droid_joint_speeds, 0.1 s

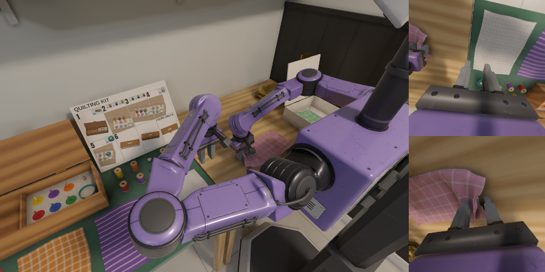R joints 89 0 75 90 -57 -105 126, 383 65 27, -1 -20 -98, 5 98 -20, 34. L joints 151 83 40 137 -41 -113 89, 347 287 180, 0 0 -100, -1 100 0, 29. Torso joints 694. Base. Camera -65 541 717, 64 -38 -67, -53 -85 -2

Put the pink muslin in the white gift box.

[0.01, 0.09, 0.17, 0.10, 0.04, -0.06, 0.03, 0.64, 0.00, 0.00, 0.00, 0.00, -0.01, 0.00, 0.00, 0.70, 0.002, 0.000, 0.000, 0.00]
